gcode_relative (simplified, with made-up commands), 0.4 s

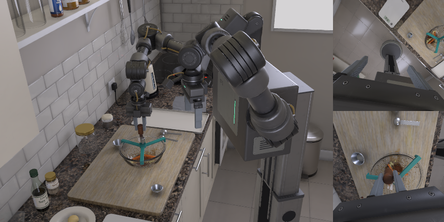R 429 -325 170, 1 0 -100, -94 35 -1, 26. L 302 137 464, 0 0 -100, 0 -100 0, 110. Base. Camera 578 1158 1063, -16 -86 -48, -98 21 -5

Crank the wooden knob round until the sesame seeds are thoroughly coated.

T1 G91 G1 X-47.7 Y56.4 Z-0.3 A0.0 B0.0 C0.0 S0.4
